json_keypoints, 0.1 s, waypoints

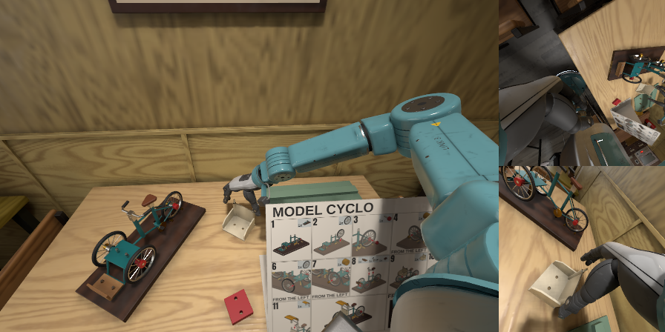R 510 -285 90, 0 0 -100, 91 40 0, 96, tips 15 -10 124, 24 104 125, 6 104 126. L 417 365 248, -30 -95 0, 0 0 100, 9, tips 15 -30 124, 15 -64 126, 6 -43 74. Base. Head -36 39. Camera 146 -50 593, 63 -46 -62, -59 -81 0
{"right": {"points": [510.1, -285.1, 209.6, 457.4, -308.5, 89.5, 563.4, -261.6, 89.7], "thumb": [15.2, -10.3, 123.6], "index": [24.1, 103.9, 124.9], "middle": [6.4, 104.0, 125.7]}, "left": {"points": [453.7, 479.4, 247.1, 417.3, 365.0, 262.1, 417.3, 364.9, 233.0], "thumb": [14.9, -29.6, 124.2], "index": [15.4, -63.9, 125.9], "middle": [5.8, -43.4, 74.0]}, "base": [0.0, 0.0, 0.000], "head": [-0.627, 0.672]}

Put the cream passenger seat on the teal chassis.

{"right": {"points": [510.1, -285.1, 189.6, 457.5, -308.5, 69.5, 563.3, -261.7, 69.7], "thumb": [15.3, -10.5, 123.7], "index": [24.0, 104.1, 124.8], "middle": [6.4, 104.2, 125.7]}, "left": {"points": [454.7, 478.6, 245.7, 417.5, 364.7, 261.7, 417.5, 364.3, 233.2], "thumb": [15.0, -29.6, 123.9], "index": [15.2, -62.7, 125.5], "middle": [5.7, -43.5, 74.1]}, "base": [0.1, 0.3, 0.000], "head": [-0.625, 0.673]}
